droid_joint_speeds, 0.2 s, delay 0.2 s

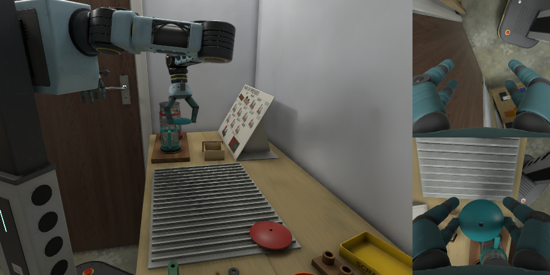R joints 74 72 -88 127 -98 96 108, 327 -291 959, -20 -16 -97, -61 79 0, 64, tips 19 -40 131, 19 40 131, -19 44 131, -19 -43 131. L joints 83 62 -88 126 -95 89 -100, 383 203 999, 0 1 -100, -97 -26 0, 80, tips 19 48 131, 19 -48 131, -19 -48 131, -19 48 131. Torso joints 760. Base. Camera -480 -764 1201, 86 40 -32, 42 -91 -1

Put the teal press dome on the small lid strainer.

[0.21, -0.78, 0.15, -0.57, 0.19, 0.29, -0.05, 0.42, 0.000, 0.000, 0.000, 0.000, 0.000, 0.000, 0.000, -0.011, -0.005, 0.000, 0.005, -0.005, 0.00, 0.00, 0.00, 0.00, 0.00, 0.00, 0.00, 0.28, 0.000, 0.000, 0.000, 0.000, 0.000, 0.000, 0.000, 0.000, 0.000, 0.000, 0.000, 0.000, 0.000, 0.000, 0.000, 0.00]
